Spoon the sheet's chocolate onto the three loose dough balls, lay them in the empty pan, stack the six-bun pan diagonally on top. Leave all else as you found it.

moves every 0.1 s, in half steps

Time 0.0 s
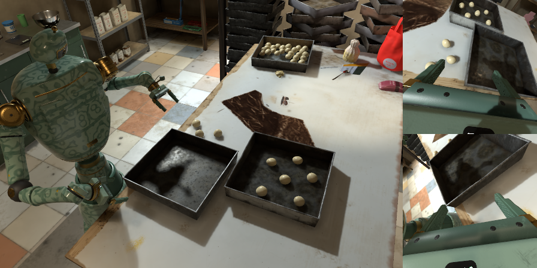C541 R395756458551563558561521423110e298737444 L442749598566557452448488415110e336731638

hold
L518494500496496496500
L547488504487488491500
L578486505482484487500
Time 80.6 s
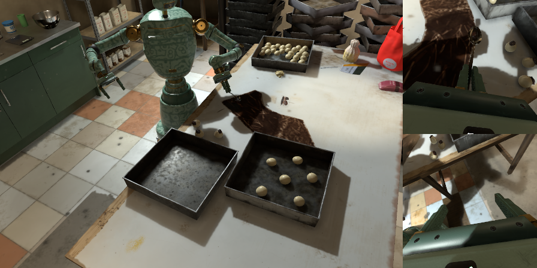C541 R350758655556568453435501424110e293726747 L529771661535568436413500451009e551745753

B489545488
B489549488
B488552487
B487554486
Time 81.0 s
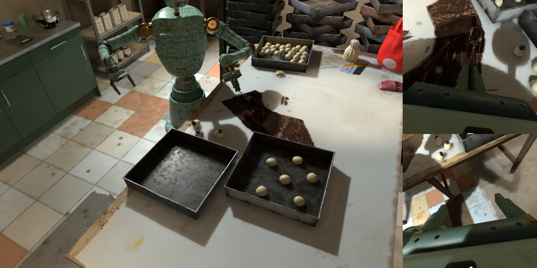C541 R366758664554568451432501427110e311726759 L545771664533568435411500455009e570745755

B486556485
B486557484
B486557485
B487555485
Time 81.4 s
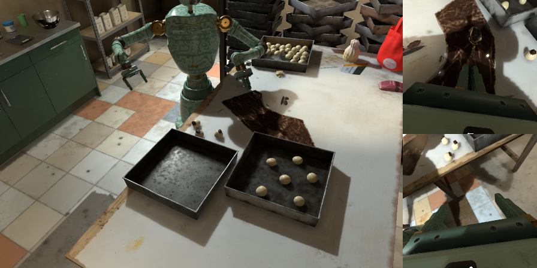C541 R385758675551568448428501430110e334726771 L563771666530568433409499459009e592745756

B487553486
B488551486
B488548487
B489544488
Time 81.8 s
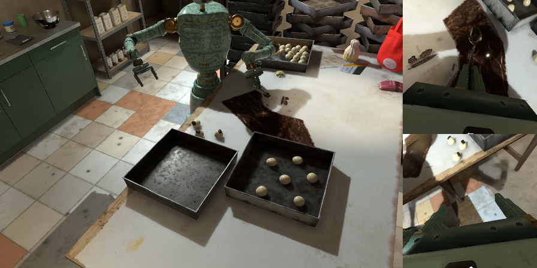C541 R401758683549568446426501433110e355726782 L579771667527568432407499463009e612744756

B490539490
B492533492
B493528493
B495521494
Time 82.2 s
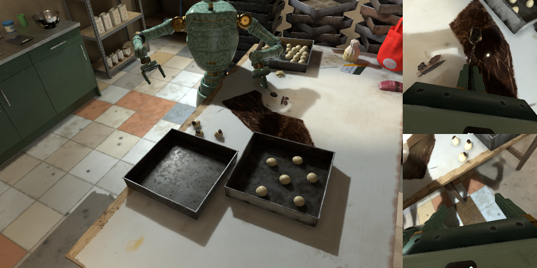C541 R412758688548568445424501435110e369726789 L589771668525568431406499465009e625744756

B497515496
B498508498
hold
hold
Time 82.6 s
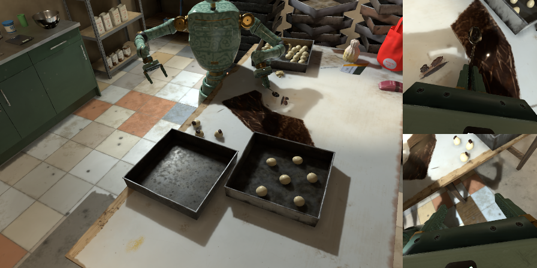C541 R414758689547568445424501435110e373726790 L591771668525568431406499465009e629744755

hold
hold
hold
hold
hold
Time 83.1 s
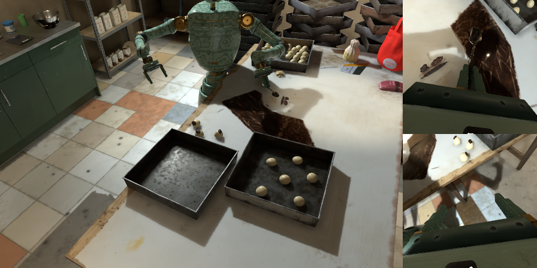C541 R414758689547568445424501435110e373726790 L591771668525568431406500465009e629745755

L531500505506484501500
L565502508513468502500
L591506510515462501500
L606514511515460501500
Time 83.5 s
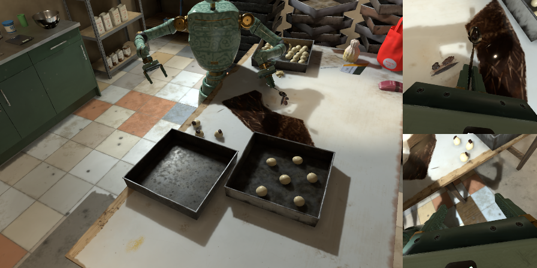C541 R414758689548568445424501435110e373726790 L603772669536573442414502449009e630743755

L616516514511460501500
L617518516509460500500
L615518520507462499500
L614520522505462498500
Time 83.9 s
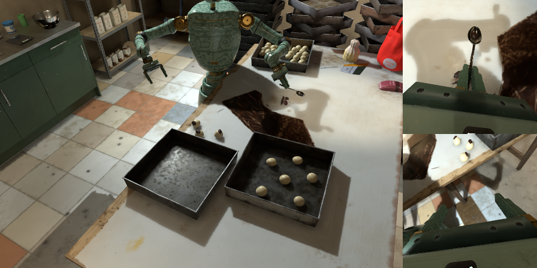C541 R414758689548568445424501435110e373726790 L628776672549577460432506426009e634739758

L617518525504464497500
L615518529504464497500
L615518533502464496500
L613518539500464496500
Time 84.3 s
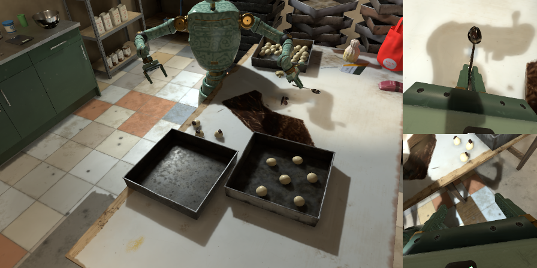C541 R414758689548568445424501435110e373726790 L653781678559578478455509411009e636736761

L613516543500466496500
L610516548499466493500
L607516554497468492500
L607516558497468492500
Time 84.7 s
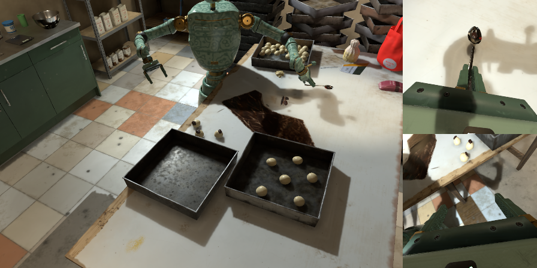C541 R414758689548568445424501435110e373726790 L677785688566575493479509403009e638733764

L604514565497470492500
L601514571498472490500
L598512576498472490500
L594512581496474491500
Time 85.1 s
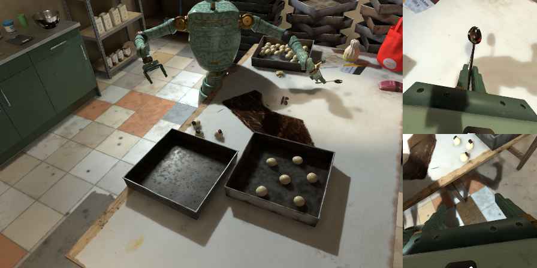C541 R414758689548568445424501435110e373726790 L699788703570571507502508400009e640731767

L591510586496476489500
L587510590496478489500
L582510595496478489500
L579510598496480491500
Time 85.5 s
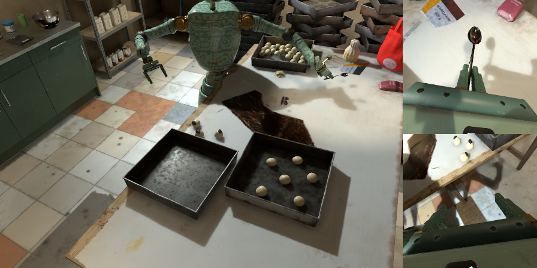C541 R414758689548568445424501435110e373726790 L718791722573566517519504402009e642729771

L574510598496480491500
L566512591498482490500
L546522565499488493500
L523530538498492495500
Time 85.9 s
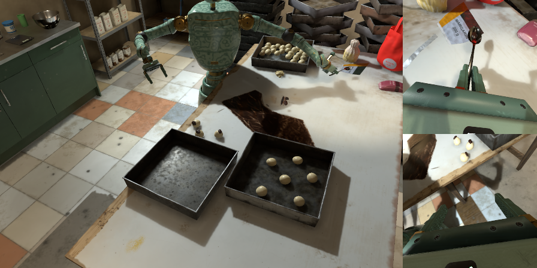C541 R414758689548568445424501435110e373726790 L732794741574563525532500405009e641732771

L508538515
L501540503501498498529
L496526498
hold
